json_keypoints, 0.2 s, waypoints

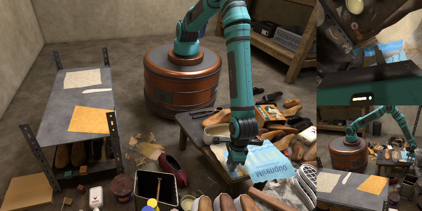R 912 -87 41, 0 0 -100, -96 26 0, 30. Camera 1382 -528 777, -78 19 -59, 24 97 0
{"arm": {"points": [911.6, -86.6, 160.5, 935.8, -93.4, 40.5, 887.4, -80.1, 40.5]}}

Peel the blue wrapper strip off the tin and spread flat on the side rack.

{"arm": {"points": [910.8, -86.4, 160.0, 936.0, -93.5, 40.1, 885.7, -79.8, 40.0]}}
